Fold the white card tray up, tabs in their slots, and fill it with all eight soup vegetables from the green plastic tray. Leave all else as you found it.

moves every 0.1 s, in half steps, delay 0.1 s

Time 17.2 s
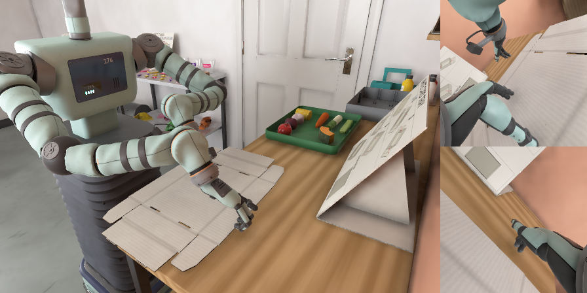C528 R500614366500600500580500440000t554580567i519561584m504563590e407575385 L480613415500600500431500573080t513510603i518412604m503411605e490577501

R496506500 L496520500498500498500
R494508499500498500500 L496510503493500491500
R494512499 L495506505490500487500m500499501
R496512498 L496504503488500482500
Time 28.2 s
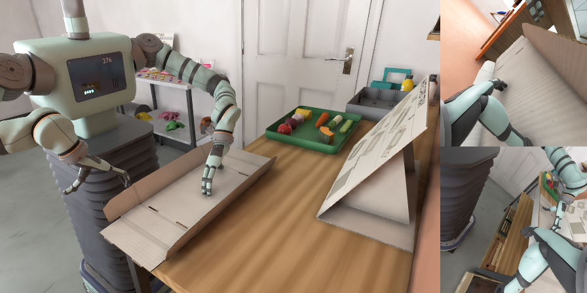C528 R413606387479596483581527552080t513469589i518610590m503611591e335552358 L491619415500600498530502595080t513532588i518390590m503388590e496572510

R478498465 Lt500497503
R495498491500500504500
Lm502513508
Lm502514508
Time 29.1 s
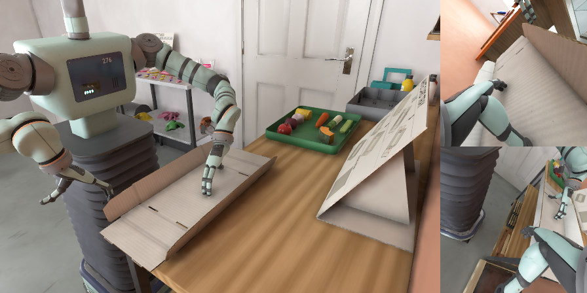C528 R409606379472594482579534551080t513469589i518610590m503611591e334550358 L491619415500600498530502595080t513532589i518390590m503388590e496572510

Lt500497504
hold
Lt499496504m502516508
R500498498
R500500496
R518506482
R540512467
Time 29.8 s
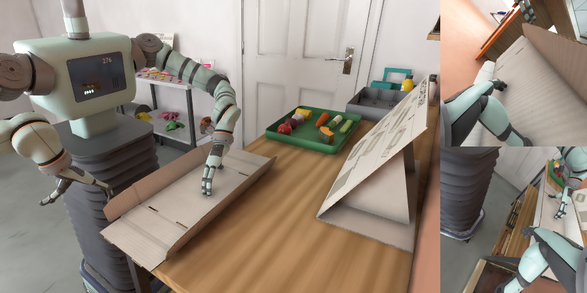C528 R410607377472594482579534551080t513469589i518610590m503611591e335551357 L491619415500600498530502595080t513532588i518390590m503388590e496572510

R555502458 Lt500496504m502517508
R563486459
R572478474
R579478493
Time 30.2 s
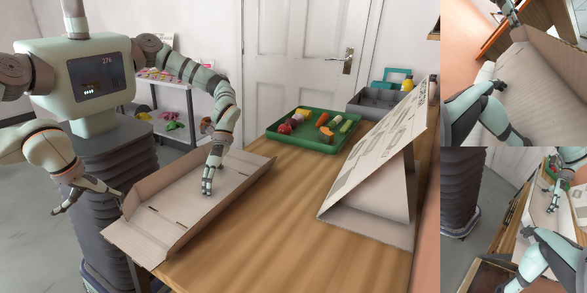C528 R424606370471594482579534551080t513469589i518610590m504611591e348555356 L491619415500600498531502595080t513532588i518390590m503388590e496572510

R577482513
R567488530
R553494545e558518507 Lm502517509
R540498551 Lt499495505m502518509
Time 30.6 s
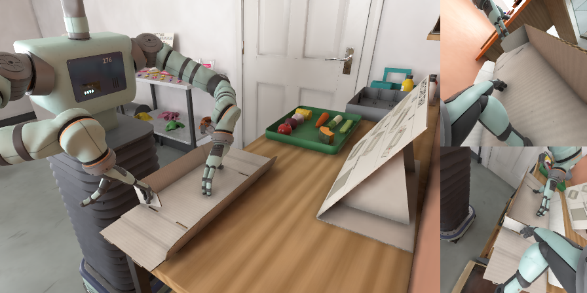C528 R438603375471594482579534551080t513469589i518610590m503611591e363558356 L491619415500600498531502595080t513532588i518390590m503388590e496572510

R524502551
R513504546
R507502527
R502498504
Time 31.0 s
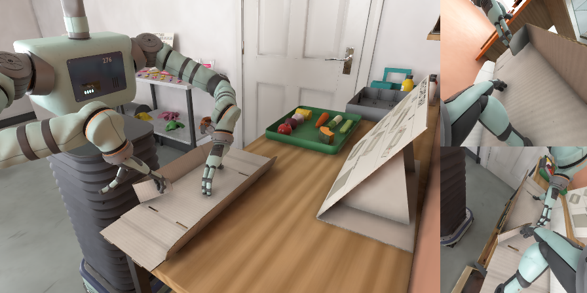C528 R442604384471594482579534551080t513469589i518610590m503611591e368559357 L491619415500600498530502595080t513532589i518390590m503388590e496572510

R488490466500502500500i500501499
R472480430500506500500 Lm502519509
R472470416502514498500
R482462417502524496500
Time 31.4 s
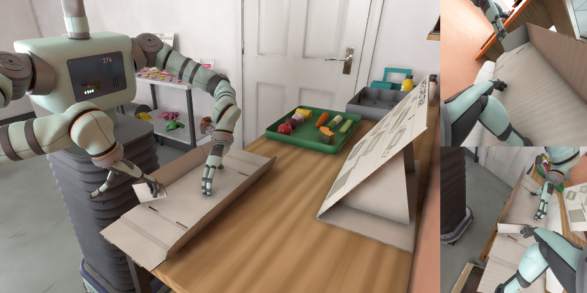C528 R437600372471594484582533546080t513469589i518610589m503611591e361555355 L491619415500600498530502595080t513532589i518390590m503388590e496572510

R499462423500530498500
R518466432500534498500 Lm502519508
R546472437500534498500 Lt500494505
R569480444500532498500 Lm502520508
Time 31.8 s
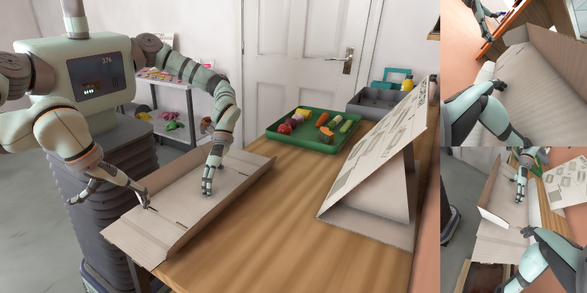C528 R441593357470595493592531525080t513469589i518611589m503611591e362550354 L491619415500600498530502595080t513532589i518390590m503389590e496572510

R583486449498530498500
R588492454498528498500
R586508458498526498500
R575530463498524498500
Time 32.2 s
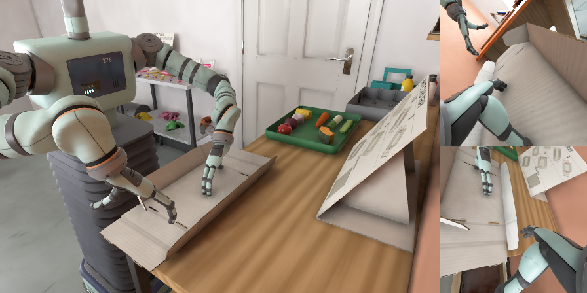C528 R459592346470595500595530505080t513469589i518611589m503611591e379550357 L491619415500600497531502595080t513532588i518390590m503389590e496572510

R549558478498516498500
R519582494
R478572519 Lm502520508
R445544542
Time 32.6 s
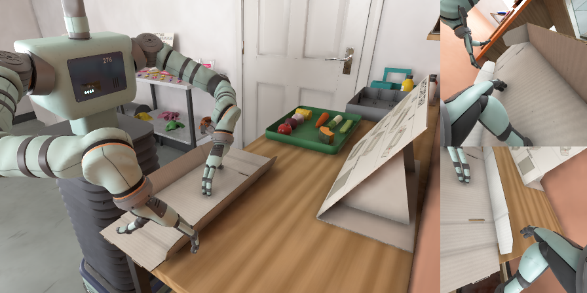C528 R463606345471596502596529498080t513469589i518611589m503611591e383557360 L491619415500600497531503595080t513532588i518390590m504389590e496572510

R436514547498496500500 Lt499493506
R444494544500492500500i500499501
R458484545500482502500 Lt499493506
R474482551500472502500
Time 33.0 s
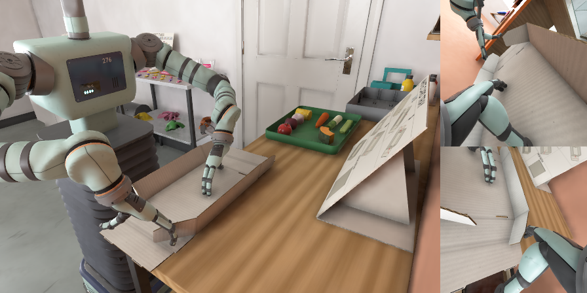C528 R451607354471596498596529504080t513469589i517610589m503611591e369558357 L491619415500600497530502595080t513532588i518390590m503389590e496572510

R495486558502468502500i501499501 Lt499493506
R517490562502470500500 Lm502521508
R539494561502480500500
R552498555
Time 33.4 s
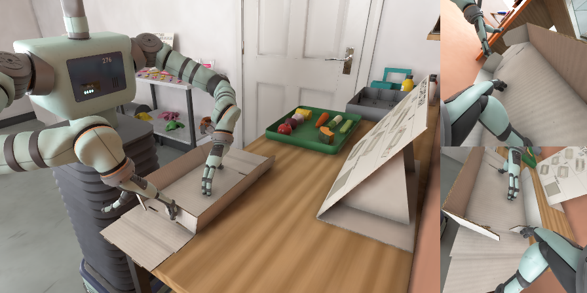C528 R453605367472596493593529523080t513469589i518609590m503611591e372558357 L491619415500600497530502595080t513532588i518390590m503389590e496572510

R552502538
R544504523i500501499
R527502511
R506500501
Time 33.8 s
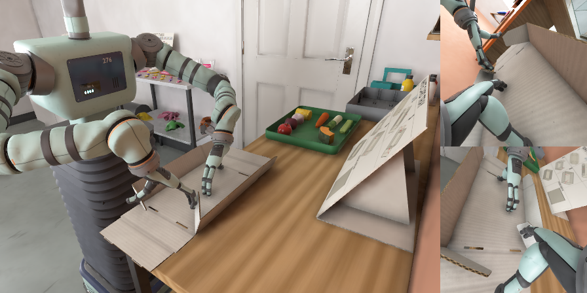C528 R462605373472596493593529524080t513469589i518610590m503611591e381559360 L491619415500600497531502595080t513532588i518390590m503389590e496572510

R468496478m501500500e467504490
R435492458e434496480
R448492468e449494486
R481496488
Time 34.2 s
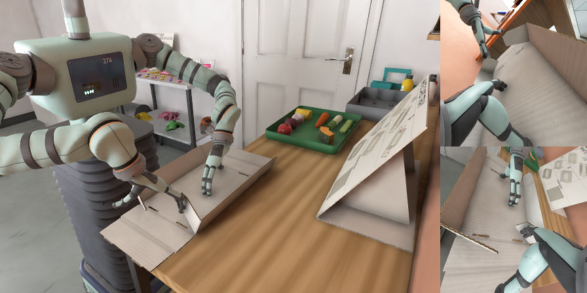C528 R453604367473596493593528524080t513469589i518610589m504611591e372559357 L491619415500600497530502595080t513532588i517390590m503389590e496572510

Lm503521509
Lt499492506
hold
hold
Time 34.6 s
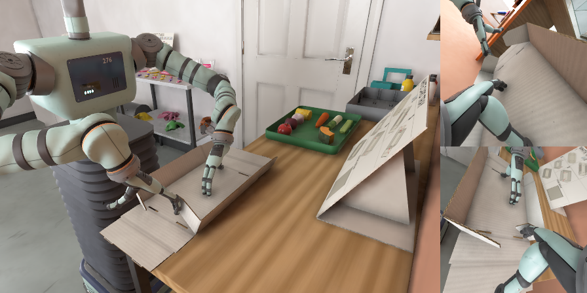C528 R453604367472596493593529524080t513469589i518610590m504611591e372559357 L491619415500600497530502595080t513532588i518390590m504389590e496572510

R479494477502486496500
R455492454503472490500 Lm502522509
R444494447506468487500 Lm502522509
R438496448508468485500m499500500 Lt499492507
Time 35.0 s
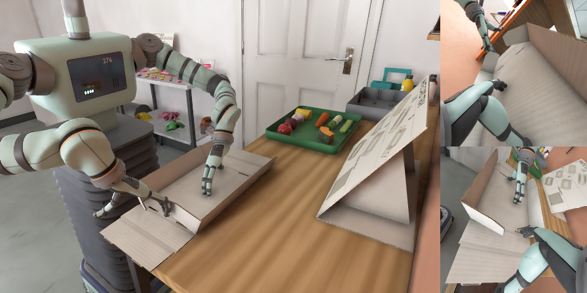C528 R445603359480598492589522540080t513469589i518610590m504611591e362559356 L491619415500600497530503595080t513532588i517390590m503389590e496572510

R424504459510474481500
R409514471513484475500
R399522484515492474500
R398528494517496472500
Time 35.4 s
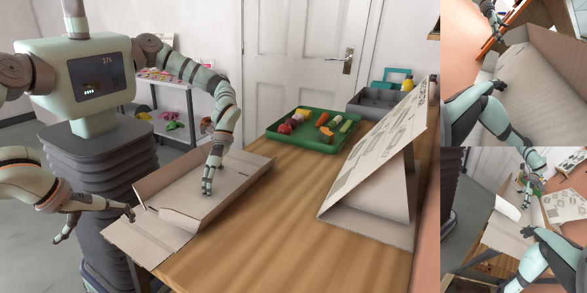C528 R426606352499600499585501553080t513469589i518610589m503611591e339560359 L491619415500600497530502595080t513532588i517390590m503389590e496572510

R402534498519498472500e396524544
R411544499519500472500
R437564503519500472500 Lm503522509
R463582504520500470500
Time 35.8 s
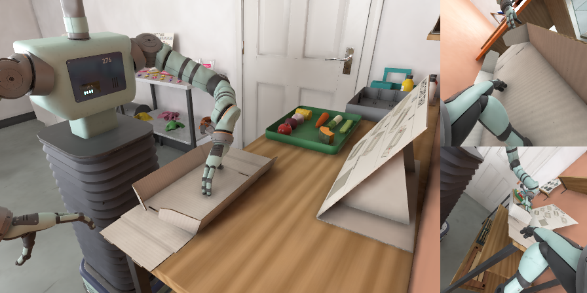C528 R408616353521597514582475552080t513469589i518610589m503611591e320568369 L491619415500600497530502595080t512532589i517390590m503389590e496572510

R487596505517500472500
R505598509515500476500 Lm503523509
R527570513510500485500
R544538515
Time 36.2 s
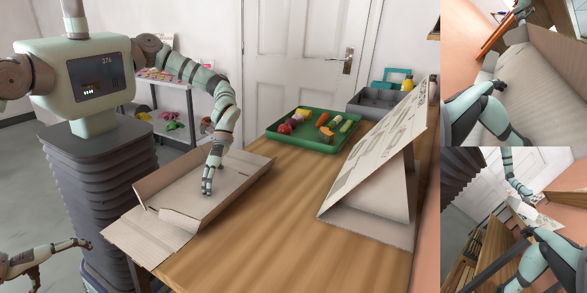C528 R408635354539589525575454547080t513469589i518610589m503611591e326586377 L491619415500600497530502595080t512532589i517390590m503389591e496572510

R558512521 Lt500492507
R559492525
R538472519
R513454508
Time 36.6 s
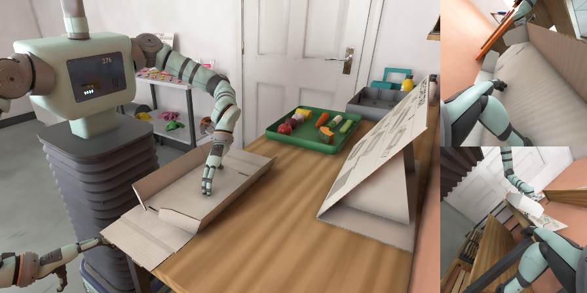C528 R419635359538589525575454547080t513469589i518610589m503611591e331588377 L491619415500600497530502595080t513532589i517390590m504389591e496572510

R503438504
R507428505e480464480 Lm502523509
R521426507m501501499
R535432510
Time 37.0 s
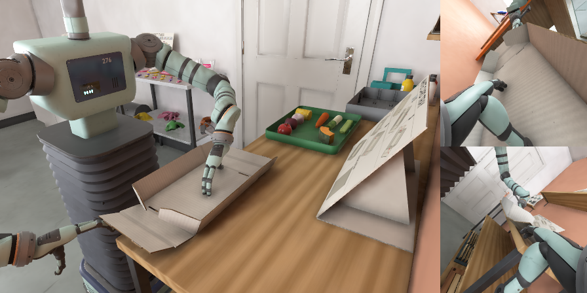C528 R421621360538589524575455548080t513469589i518610589m503610591e328581373 L491619415500600498530502595080t513532589i517390590m503389591e496572510

R542442523495500507500
R544454536490498517500 Lt500491506
R545472542487498523500
R545488542485500524500m500502499
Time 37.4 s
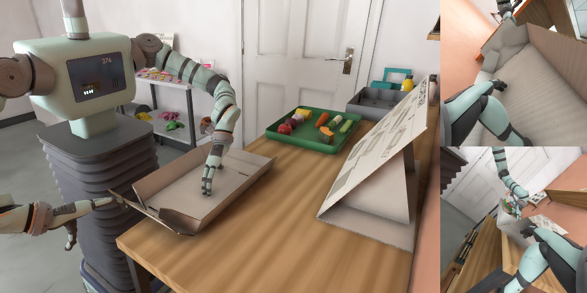C528 R430611366528594518579466551080t513469589i518610590m504610591e332574366 L491619415500600497530503595080t513532588i517390590m503389591e496572510

R538498537485500524500
R530500532485500522500
R523498527487500521500
R517496522490500517500m499500500 Lt499491507
